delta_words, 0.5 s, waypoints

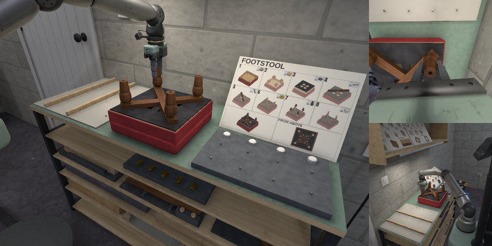R -114 276 893, 0 100 -1, 42 1 91, 33. Base. Camera 457, 1 51 86, 100 -2 0

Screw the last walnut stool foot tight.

R away 1 cw 60 tipright 1 close 9 B500500500
